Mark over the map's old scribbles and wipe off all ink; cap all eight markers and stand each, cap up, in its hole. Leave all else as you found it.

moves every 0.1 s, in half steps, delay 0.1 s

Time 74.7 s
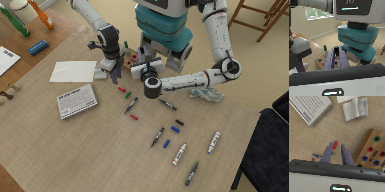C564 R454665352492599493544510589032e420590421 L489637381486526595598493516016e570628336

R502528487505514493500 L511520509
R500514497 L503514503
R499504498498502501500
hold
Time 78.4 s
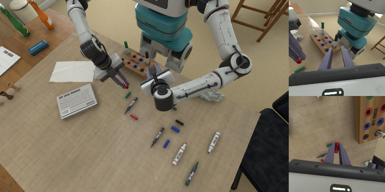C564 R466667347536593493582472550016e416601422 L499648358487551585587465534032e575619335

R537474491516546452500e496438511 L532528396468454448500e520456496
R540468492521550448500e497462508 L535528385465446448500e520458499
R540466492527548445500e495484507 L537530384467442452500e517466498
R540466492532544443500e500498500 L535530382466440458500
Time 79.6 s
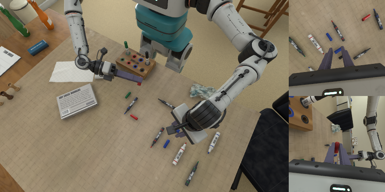C564 R487651343593532481522411460016e419591421 L522665284482598502444488582032e586605335

L526528411473444502500
L516526442481464503500
L505522472491484502500
L501514492496494501500
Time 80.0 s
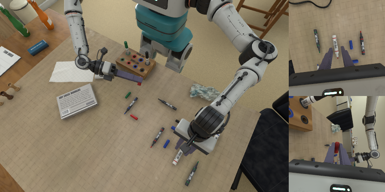C564 R487650343593532480522411460016e419591421 L527670267485597480419500558032e588606336

L499506498
hold
hold
L500520500
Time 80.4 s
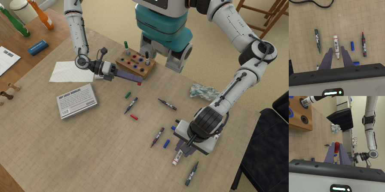C564 R487650343593532480522411460016e419591421 L527671266485596478418500557032e588607336

L502540499
L502544499
L500534500
L500518500
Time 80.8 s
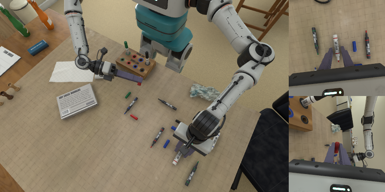C564 R487650343593532480522411460016e419591421 L527679266485596478418500557032e588609336

L500506500
hold
hold
L500500500500500500468
hold
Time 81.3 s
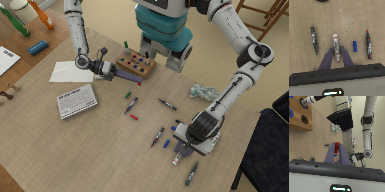C564 R487650343593532480522411460016e419591421 L527680266485596478418500557032e588610336

hold
hold
hold
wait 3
R514504509497498497500 L500488500
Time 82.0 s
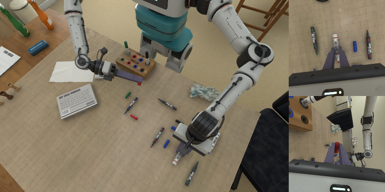C564 R487650343593532480522411460016e419591421 L527680266485596478418500557016e588610336

R530508522496496493500 L500476503
R550514536495494485500 L492462515504498502500
R562516544493492482500 L482456534505494503500e510480502
R556518537494492484500 L466462564511486506500e515484505
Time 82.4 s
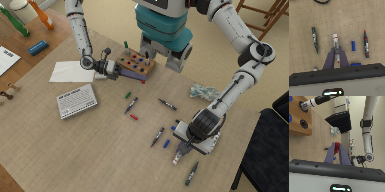C564 R493652348595526482518409463016e417594422 L526676268484597479418499557016e588609337

R541516520495494488500 L452476594518480508500e511490504
R522512504 L445484611521478509500
R506506492 L441486618521478509500
L438488620523476509500
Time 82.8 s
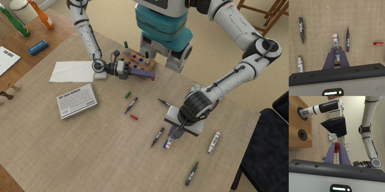C564 R502656353598517486511406467016e418601421 L517669286481597487411489544016e592606338

L438488620525476507500
L439488622525476507500
L439486619524478506500e482496492
L451486606520482504500
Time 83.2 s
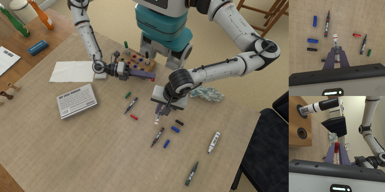C564 R502656352598517486511406467016e419602420 L504666312477597499406478525016e590607337

L464486587515486503500
L480490560510492502500
L493496532
L501498513
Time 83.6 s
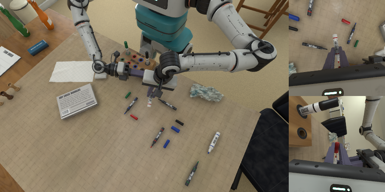C564 R502656352598517486511406467016e418602420 L496663331475597506404475512016e587606336

L500498503501500502500
L500500500
hold
hold
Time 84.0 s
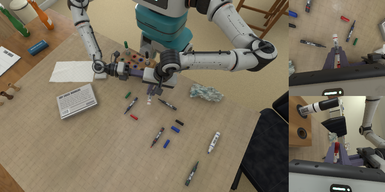C564 R502656352597517486511406467016e418602420 L496663333475596507404474511016e588606336

hold
R500500497 L501500502502498499500
R498502491 L501498507
R498504489 L502496511
R497504487 L502494514
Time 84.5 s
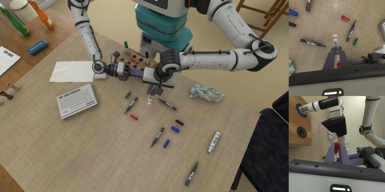C564 R502656351597517486512406467016e419602420 L496663334475597508404474510016e588606336

R497504484 L503494516
R497506484 L503496516
R498506486 L503496513
R497504487498502501500 L502496514
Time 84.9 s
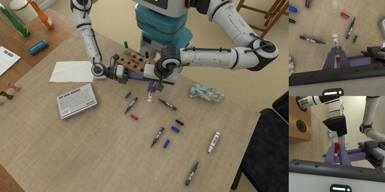C564 R502657348598517487511406467016e422604418 L497662337475597507404474510016e588606336

R494504487498504501500
R495502491 L498498510
R496502495 L497500505
R497500497 L497500503
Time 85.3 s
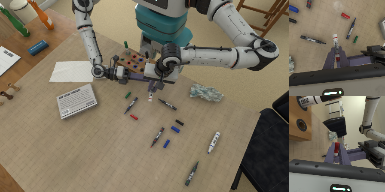C564 R502657348598516487511406468016e422605418 L497662337475597506404475510016e589606336

hold
hold
hold
R499500498500502500516
hold
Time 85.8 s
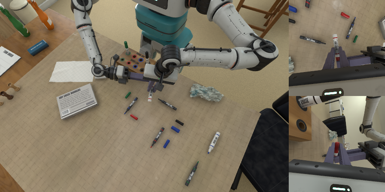C564 R502657348598517486511406467016e421605418 L497662337475597507404474511016e588606336

hold
hold
R500500500
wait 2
R489498502
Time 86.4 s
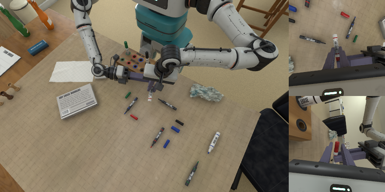C564 R502657348598517485511406467032e421605419 L497662337475597508404474510016e588606336

R473494499500502500500 L501500502
R447488488500508494500 L504500507504500502500
R422482475499516487500 L503498519513498502500
R403474455499526480500 L491492550531494502500
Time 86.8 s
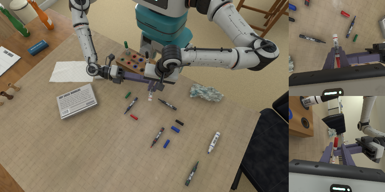C564 R493655346597514481507406467032e419605420 L498662338474596510404473510016e589606337

R394470441497534476500 L474486583549492502500
R390470437499536474500e481532521 L457480609562490502500
R395470440499534474500 L447474622572488501500
R420478453499528480500 L446470627575490498500
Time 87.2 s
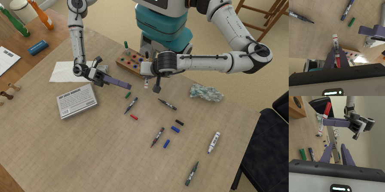C564 R470649334591497458482407469032e413611426 L491658358472585544404472492016e585609335

R447486469500518484500 L447468625577492494500e452542494
R474492485499510493500 L446468624576496490500e444548496
L448470617573498490500e442558503
R500500500500500500500 L459486594559500491500
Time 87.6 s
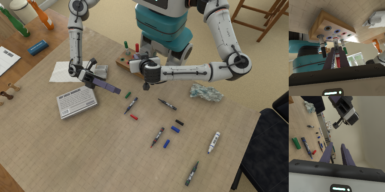C564 R460646328584489447471408473032e412616428 L479651385473550582404489476016e574618334

L473504566542500493500
L485516534523500496500
R502500499 L495520512509500498500
L500514503
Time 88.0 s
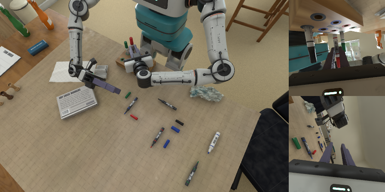C564 R460646328585489448471409472032e412616428 L474652397475527593403500474016e565629336

hold
hold
hold
L502504499
L502506499
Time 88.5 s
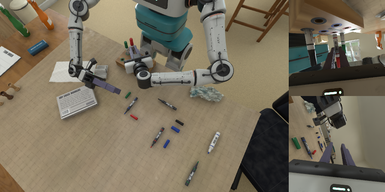C564 R460646328585489448471408472032e412616428 L474654398475527593403501474016e565630337

L502514499
L501520502
L501528502
L500534500
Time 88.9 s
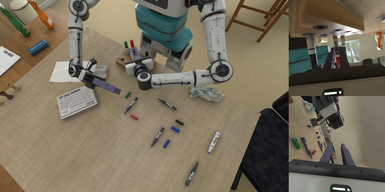C564 R460646328585489448471408472032e412616428 L474657398475527593403501474016e565631337

L500534500
L500530500
L500518500
hold
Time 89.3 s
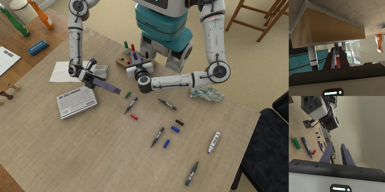C564 R460646328585489448471408472032e412616428 L474664398476527593403501474016e565634338

hold
hold
L500500500501500502516
hold
hold
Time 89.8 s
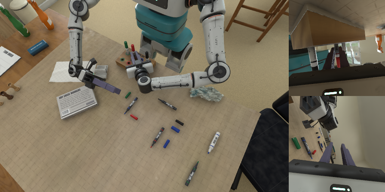C564 R460646328585489448471408472032e412616428 L474664398475527593403500474016e565634339

hold
hold
hold
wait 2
R502502496497510508500 L504494489
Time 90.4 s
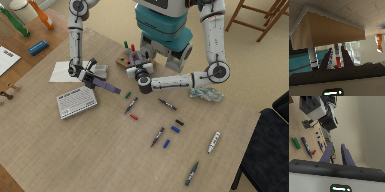C564 R460646328585489448471408472032e412616428 L474664398475526593403500474032e565635339

R499508490494520518500 L507486475
R497512484492534533500 L512478455497500500500
R497516481490544546500 L518476442496500501500
R497516484492542552500 L525482431488500505500
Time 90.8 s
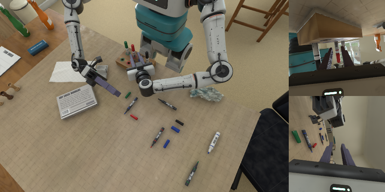C564 R460648325574500432484403482032e406611434 L476661390475528593403500474032e566633338

R497516484496538551500e471500543 L531494423480502507500e525464489
R499518487499532551500 L534502415474502509500e525462489
R503526497509524553500 L539506411469502511500e528466492
R502528506519520555500 L542510405465504512500e527468495
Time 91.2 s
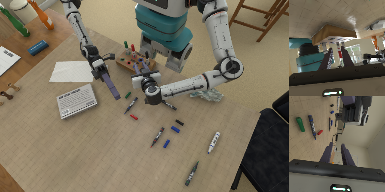C564 R460652322549523416517403484032e399612444 L483660373473540587404489476032e571625336

R503530513529512557500 L549512391461506513500e526468496
R504534520541506557500e518428447 L554512376455508512500e527464498
R508536528550500557500e536398429 L558512368452510512500e520464496
R510538536557496557500e560394416 L559514367453512509500e511480498
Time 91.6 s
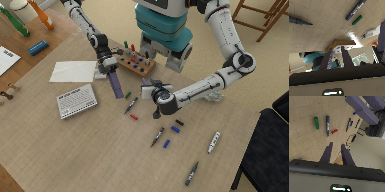C564 R461658326525559423553425460032e400611441 L494662348472563573405473486032e578618335

R509536537561494555500 L559514367453514509500e511474498
R508534540563492554500 L558512365451514508500e510468496
R510532539558490545500 L559510364451516505500e506472498
R510530533550490536500 L559510364450516504500
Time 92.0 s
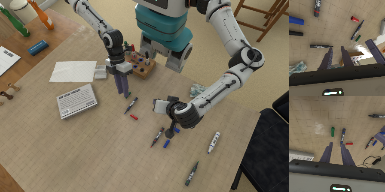C564 R464666334497591458577475442032e417592422 L507664318473583549407465507032e581612335

R506528522534494524500 L558510362450518501500
R502522511518496511500 L558510362452518499500
R498514504 L555508368453518498500
R498506501501500502500 L556506372455518497500
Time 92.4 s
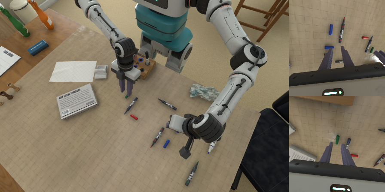C564 R465671338485597479582500443032e432591413 L520666288476595521410470531032e581608334

L556506369455520494500
L555506365452520491500e481488493
L550510375457518490500e478492496
L545514393462516490500e478498496
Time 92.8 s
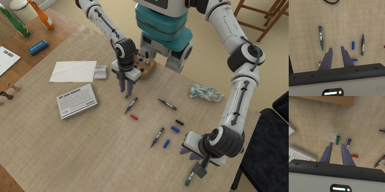C564 R465671338485597479582501443032e432592413 L532667260481598493415488551032e577606333

L529518427474510494500
L513518463486504496500
L503512485493502498500
L498506494496500498500
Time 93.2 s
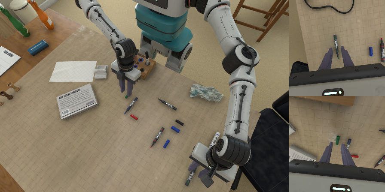C564 R465671338485597479582501442032e432592413 L538671247484597480418499558032e573606332

hold
hold
R502522499 L500520500
R500540497 L499540498
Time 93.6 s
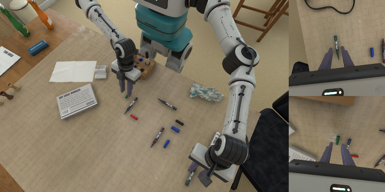C564 R465672338485597479582500442032e432592413 L538672247485596478418500557032e573607332

R500544497 L499544498
R500534500 L497534500
R501518502 L500518500
hold
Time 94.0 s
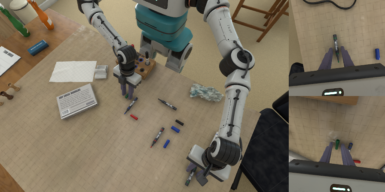C564 R465680338485597479582501442032e433597412 L538680247485596478418500557032e572610332

R500504500
hold
R500504500500500500468 L500502500500500500468
hold
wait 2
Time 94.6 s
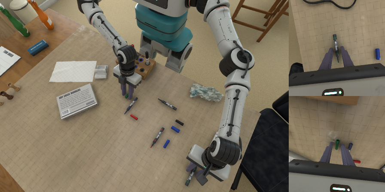C564 R465680338485596478582500443027e433597412 L538680247485596478418500557020e572611332

hold
L502502499
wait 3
R498492501 L502490499
R498478501 L498478501
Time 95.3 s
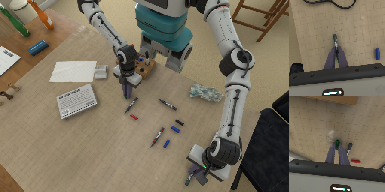C564 R465680338485596479582500443013e433597412 L538680247485596478418500557012e572611332

R501452502491506502500e492462507 L490462516505492503500
R501428504480514507500 L482454537517482507500
R501410510462524514500 L467460569530466511500
R502400514446532517500 L452474600542452514500
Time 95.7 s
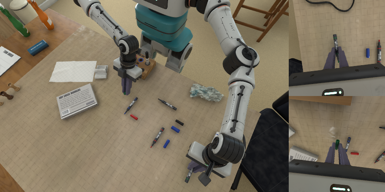C564 R465668338479593469577497437013e431590414 L535672252483597485413493548012e574608332

R503396516438536517500 L445480617549444511500e517496504
R506400516435534514500 L441482625555442508500e510496502
R510416518440528510500 L438482627556440504500
R514434517448522508500e540470494 L438482627560440499500
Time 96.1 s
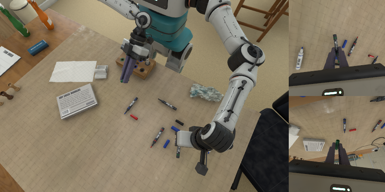C564 R466646342458567439562472427013e433574417 L523667278477597512403477502012e578607333

R515464514469514503500e537484491 L440480626560442493500
R512490508486506502500 L440480626562444489500
R508502503 L440480626562446483500
L440476626563448478500
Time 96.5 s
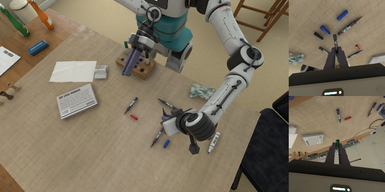C564 R469639345451552430557458429013e439570416 L510663305472587541412494453012e578609333

L440476626563452472500e489514499
L439476625563456469500
L439476625563458466500
L442474619561462463500
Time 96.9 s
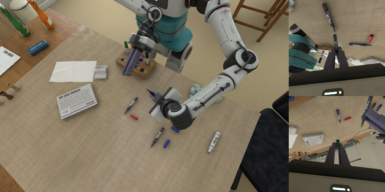C564 R469639345451552430557458429013e440570416 L498658332471568567437539433012e577613333

L446472597551472467500
L451474572540480473500
L465482539524488485500
L479490513509494495500
